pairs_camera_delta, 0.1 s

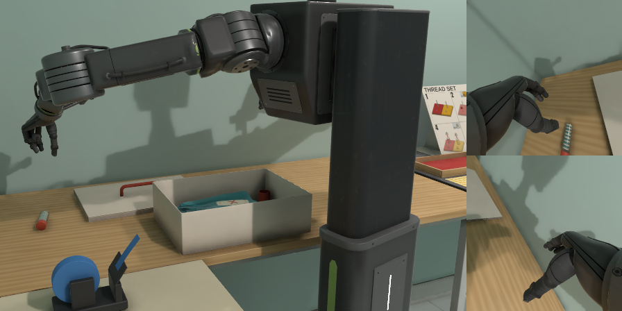R 127 -155 1609, -1 97 25, -74 -17 65, 81, tips 12 -11 103, 17 85 105, 3 89 105, -11 91 102, -23 88 86. L -480 -15 1272, 2 93 36, 85 17 -50, 46, tips 13 -10 105, 20 -68 106, 5 -69 105, -9 -34 56, -18 -33 50. Base. Camera 492, 0 -97 -25

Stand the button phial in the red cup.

R: position x=+0 y=+0 z=+0 thumb thumb_x=+1 thumb_y=+0 thumb_z=+0 index index_x=+0 index_y=+4 index_z=-2 middle middle_x=+0 middle_y=+0 middle_z=+0 ring ring_x=+0 ring_y=+0 ring_z=+0 little little_x=+0 little_y=+0 little_z=+0 | L: position x=+2 y=+15 z=-17 rotation rx=+2.9 ry=-6.2 rz=-3.2 grip=-1 thumb thumb_x=+0 thumb_y=-1 thumb_z=+0 index index_x=+0 index_y=+1 index_z=+0 middle middle_x=+0 middle_y=+0 middle_z=+0 ring ring_x=+0 ring_y=+0 ring_z=+0 little little_x=+0 little_y=+0 little_z=+0 | base forward=+0 left=+0 turn_left=+0.0
